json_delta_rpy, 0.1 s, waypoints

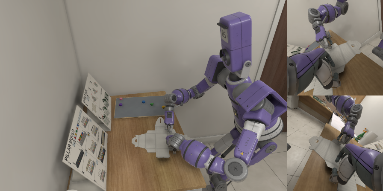R 402 -108 11, 3 8 -100, 28 96 9, 12, tips 17 27 106, 17 65 108, 6 44 74, -10 41 66. L 427 49 11, 0 -8 -100, 3 100 -8, 13, tips 17 -26 107, 18 -65 107, 6 -44 74, -10 -40 66. Base. Camera 690 869 948, -10 -84 -54, -99 13 -3

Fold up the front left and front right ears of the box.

{"right": {"position": {"x": 2.7, "y": 6.9, "z": 6.8}, "rotation": {"roll": 0.1, "pitch": 0.1, "yaw": -7.8}, "grip": 0.06, "thumb": {"thumb_x": 0.7, "thumb_y": 5.7, "thumb_z": -2.3}, "index": {"index_x": -0.3, "index_y": 0.1, "index_z": 0.0}, "middle": {"middle_x": -0.1, "middle_y": -0.1, "middle_z": -0.5}, "ring": {"ring_x": 0.0, "ring_y": 0.0, "ring_z": 0.1}}, "left": {"position": {"x": -0.2, "y": -8.0, "z": 6.6}, "rotation": {"roll": -0.4, "pitch": 0.0, "yaw": 7.6}, "grip": 0.08, "thumb": {"thumb_x": 0.1, "thumb_y": -5.7, "thumb_z": -3.3}, "index": {"index_x": -0.1, "index_y": -0.1, "index_z": 0.1}, "middle": {"middle_x": -0.1, "middle_y": -0.1, "middle_z": 0.4}, "ring": {"ring_x": 0.0, "ring_y": 0.1, "ring_z": -0.6}}, "base": {"forward": 0.1, "left": 0.0, "turn_left": 0.0}}
